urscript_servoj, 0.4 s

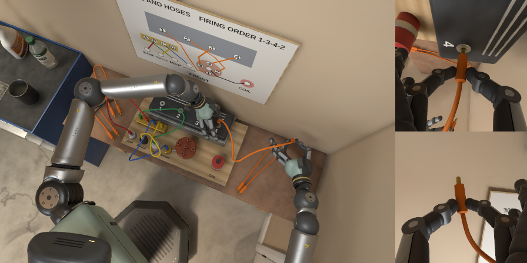R joints 89 49 -89 82 -21 11 -17, 793 -156 285, 66 67 -34, -74 64 -20, 6, tips 0 -12 143, 23 78 145, 0 12 145, -23 78 145. L joints 102 39 -102 83 -53 21 -11, 676 120 179, 22 -52 -83, 90 44 -4, 8, tips 0 14 144, 23 -77 145, 0 -12 146, -23 -77 145. Torso joints 701. Base. Camera 349 -110 1309, 20 22 -96, 73 -68 0
servoj([1.5538, 0.8626, -1.5480, 1.4398, -0.3645, 0.1929, -0.2981]) # right
rq_move(242) # right
set_thumb([0.000, -0.012, 0.143]) # right
set_index([0.023, 0.078, 0.145]) # right
set_middle([0.000, 0.012, 0.145]) # right
set_ring([-0.023, 0.078, 0.145]) # right
servoj([1.7733, 0.6793, -1.7720, 1.4479, -0.9312, 0.3631, -0.1841]) # left
rq_move(238) # left
set_thumb([0.000, 0.014, 0.144]) # left
set_index([0.023, -0.077, 0.145]) # left
set_middle([0.000, -0.012, 0.146]) # left
set_ring([-0.023, -0.077, 0.145]) # left
set_torso([0.701])
set_base([0.000, 0.000, 0.0000])

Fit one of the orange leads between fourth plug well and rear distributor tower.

servoj([1.5535, 0.8607, -1.5482, 1.4360, -0.3648, 0.1951, -0.2980]) # right
rq_move(255) # right
set_thumb([0.000, 0.023, 0.118]) # right
set_index([0.023, 0.079, 0.145]) # right
set_middle([0.000, -0.041, 0.093]) # right
servoj([1.7576, 0.6785, -1.7742, 1.4448, -0.9202, 0.3559, -0.1893]) # left
rq_move(255) # left
set_thumb([0.000, -0.011, 0.130]) # left
set_index([0.023, -0.078, 0.145]) # left
set_middle([0.000, 0.024, 0.122]) # left
set_base([0.000, 0.000, 0.0004])
